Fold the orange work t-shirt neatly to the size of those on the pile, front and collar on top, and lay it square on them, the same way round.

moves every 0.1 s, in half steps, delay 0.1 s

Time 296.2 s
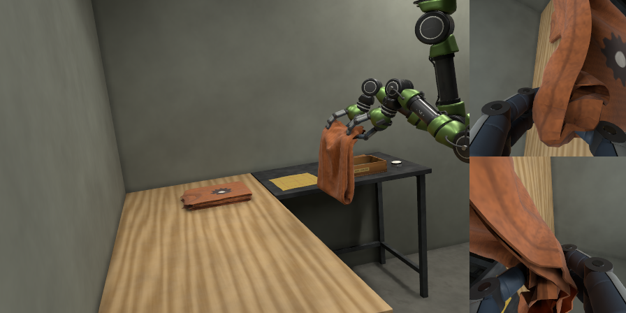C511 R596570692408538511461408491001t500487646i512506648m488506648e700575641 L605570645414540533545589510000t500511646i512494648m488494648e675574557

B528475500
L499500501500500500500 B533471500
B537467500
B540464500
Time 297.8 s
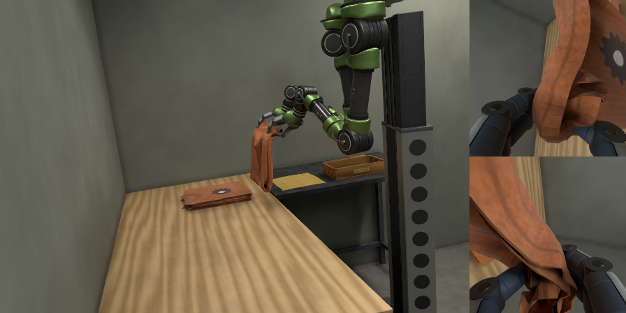C511 R522570765408538511461408491001t500487646i512506648m488506648e628575713 L532571718414541532546588510000t500511646i512494648m488494648e602574629

B544460500
B541464500
B537467501
B533471501
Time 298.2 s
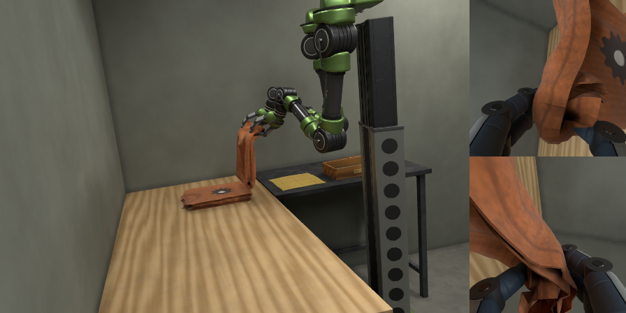C511 R504571784408538511461408491001t500487646i512506648m488506648e609575732 L513571736414541532546588510000t500511646i512494648m488494648e584574648

B528475500
B523479499
B518483500
B513488500
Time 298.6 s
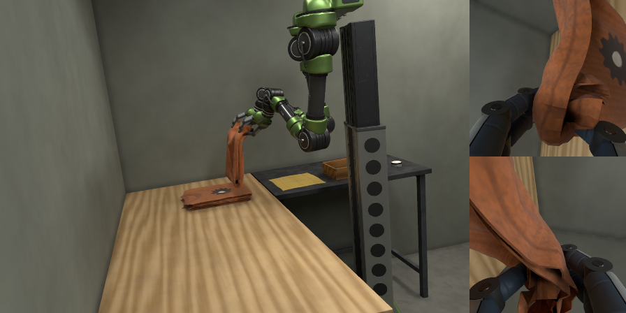C511 R491571795408538511461409491001t500487646i512506648m488506648e597575744 L501571748414541532546588510000t500511646i512494648m488494648e572574659

B508493500
hold
hold
hold
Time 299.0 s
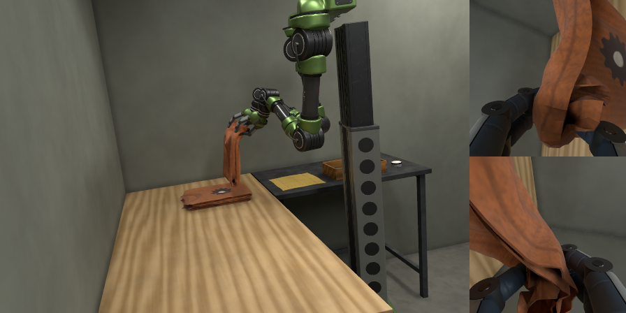C511 R488570799408538511461408491001t500487646i512506648m488506648e594575747 L497571752414541531546588510000t500511646i512494648m488494648e568574663

hold
hold
hold
hold
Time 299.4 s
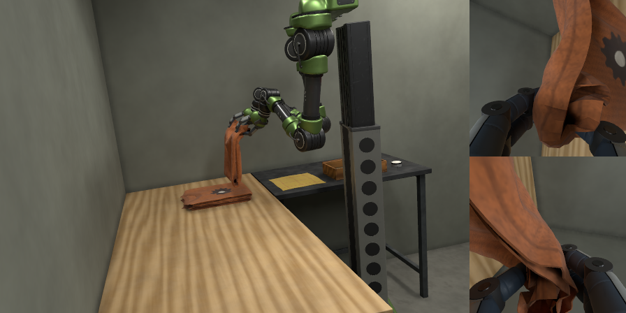C511 R488570798408538511461408491001t500487646i512506648m488506648e593575747 L498571751414541532546588510000t500511646i512494648m488494648e568574663

L503498497
hold
hold
hold
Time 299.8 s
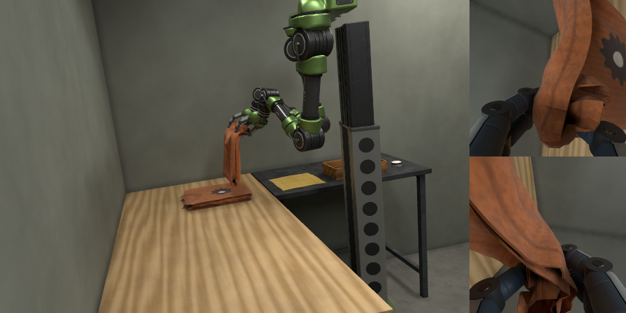C511 R488570799408538511461408491001t500487646i512506648m488506648e593575747 L497571752414541532546588510000t500511646i512494648m488494648e568574663

hold
hold
hold
hold
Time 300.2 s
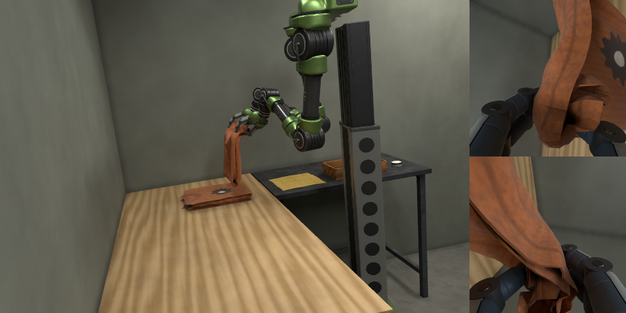C511 R488570799408538511461408491001t500487646i512506648m488506648e593575748 L498571752414541532546588510000t500511646i512494648m488494648e568574663

R506498497 L506498497
R507498499 L507498499
R511498500 L511498500
R514498503 L514500503
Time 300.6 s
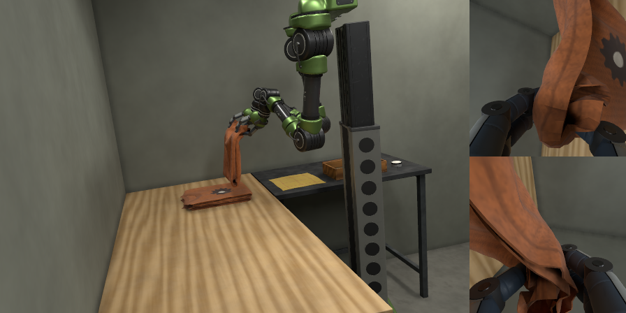C511 R489570799408538511461408491001t500487646i512506648m488506648e594575747 L498571752414541532546588510000t500511646i512494648m488494648e568574663

R520500504 L520502506
R522502506501500499500 L525504507501500499500
R527506508 L529504508
R531508510502500496500 L529506508502500496500
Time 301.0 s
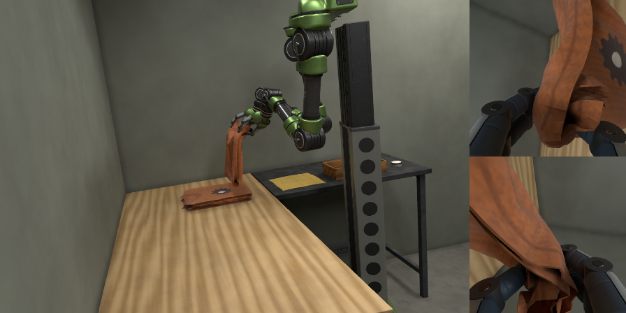C511 R491571800408539511460409491001t500487646i512506648m488506648e595575746 L501572753414541532546588510000t500511646i512494648m488494648e569574663

R532510508 L531510510
R531510510502500496500 L531512510502500496500
R528512509502500496500 L529514508502500496500
R527514508502500496500 L527514505502500496500
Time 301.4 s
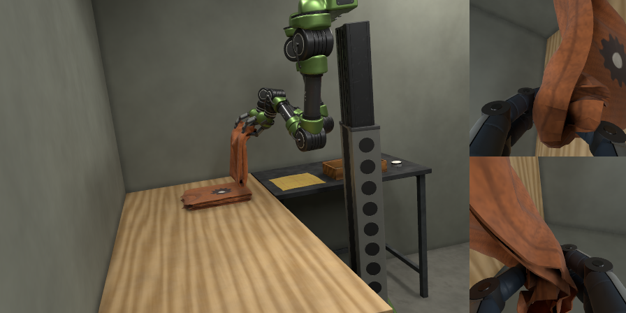C511 R497573802409541511458410490001t500487646i512506648m488506648e596574743 L506574755415543532548587511000t500511646i512494648m488494648e570575663

R524516505502500493500 L524516505502500493500
R520516504 L520516504
R515514502500500494500 L515514502502500493500
R513512502502500496500 L513512502
